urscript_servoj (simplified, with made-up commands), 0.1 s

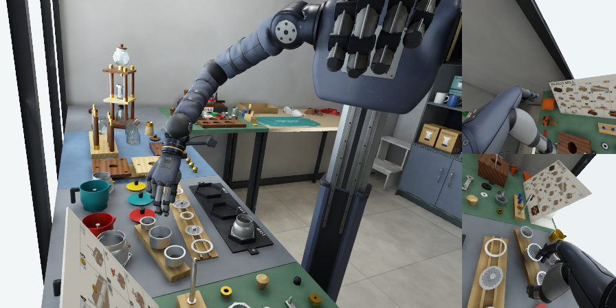R joints -25 57 -7 104 53 -31 -5, 379 -385 101, 0 0 -100, 94 34 0, 53, tips 15 13 124, 24 81 125, 6 81 125, -10 40 66, -21 39 60. L joints 88 16 -63 84 51 -98 55, 630 39 536, 0 0 -100, -100 0 0, 96, tips 15 12 123, 21 -106 124, 4 -106 125, -13 -107 122, -28 -104 102. Torso joints 898. Base. Camera 949 86 538, -83 -43 -35, -50 86 11
right: servoj([-0.4345, 1.0018, -0.1284, 1.8157, 0.9221, -0.5344, -0.0917])
right: rq_move(114)
right: set_thumb([0.015, 0.013, 0.124])
right: set_index([0.024, 0.081, 0.125])
right: set_middle([0.006, 0.081, 0.125])
right: set_ring([-0.010, 0.040, 0.066])
right: set_little([-0.021, 0.039, 0.060])
left: servoj([1.5341, 0.2827, -1.0941, 1.4576, 0.8895, -1.7017, 0.9680])
left: rq_move(0)
left: set_thumb([0.015, 0.012, 0.123])
left: set_index([0.021, -0.106, 0.124])
left: set_middle([0.004, -0.106, 0.125])
left: set_ring([-0.013, -0.107, 0.122])
left: set_little([-0.028, -0.104, 0.102])
set_torso([0.898])
set_base([0.000, 0.000, 0.0000])

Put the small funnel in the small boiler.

right: servoj([-0.2829, 1.0619, -0.2553, 1.6423, 1.2133, -0.4813, -0.3603])
right: set_thumb([0.015, 0.012, 0.124])
right: set_little([-0.021, 0.039, 0.059])
left: servoj([1.5316, 0.2848, -1.0944, 1.4611, 0.8891, -1.7014, 0.9693])
set_torso([0.900])
set_base([0.000, 0.000, -0.0001])
